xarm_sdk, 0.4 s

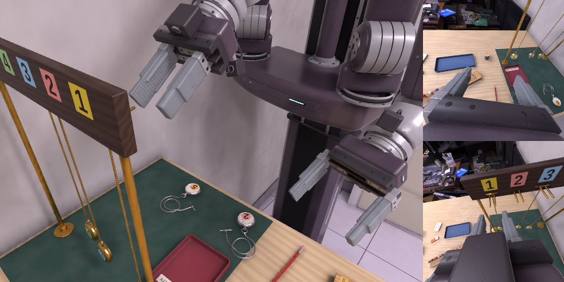R 576 148 399, 81 19 -55, 24 -97 1, 38. L 406 317 228, 85 -8 -53, -12 -99 -3, 94. Camera 723 440 551, -52 -65 -55, -78 63 0
right.set_servo_cartesian([576.1, 147.9, 399.3, 179.1, -56.8, 14.4])
right.set_gripper_position(342)
left.set_servo_cartesian([405.6, 316.7, 228.3, -176.8, -58.2, -9.5])
left.set_gripper_position(850)

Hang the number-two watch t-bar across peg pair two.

right.set_servo_cartesian([526.9, 140.5, 311.1, 175.2, -45.9, 27.6])
left.set_servo_cartesian([405.8, 316.7, 227.4, -176.8, -58.1, -9.4])
